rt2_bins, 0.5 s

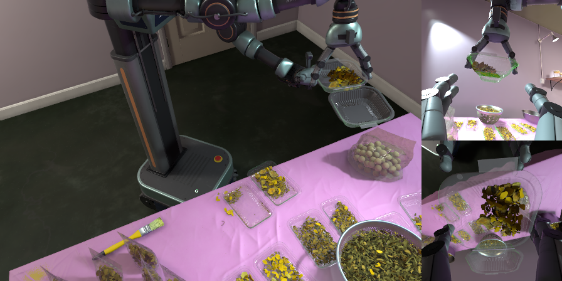R 708 -82 1059, 15 -21 -97, 82 57 0, 126, tips 0 -75 145, 12 75 146, -12 74 146. L 647 -5 990, 52 -67 53, -81 -57 8, 117, tips 0 68 145, 12 -67 147, -12 -67 147. Camera 805 -894 1613, -40 58 -71, 87 47 -10

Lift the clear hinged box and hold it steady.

0 128 128 128 128 128 128 18 128 128 128 128 128 128 128 128 128 148 105 148 128 128 128 17 128 128 128 128 128 128 128 128 128
